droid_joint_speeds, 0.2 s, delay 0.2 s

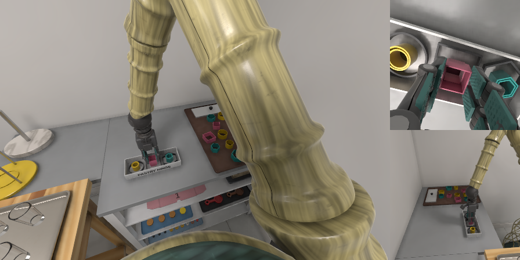R joints 141 -8 17 114 -10 -27 32, 640 -33 901, -2 0 -100, -9 -100 1, 36. Torso joints 622. Base. Head -24 41. Camera 127 -34 1479, 69 -31 -66, -41 -91 0

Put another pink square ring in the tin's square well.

[-0.04, -0.02, -0.01, -0.01, 0.00, 0.04, 0.00, 0.73, 0.000, 0.000, 0.000, 0.00, 0.00, 0.00]
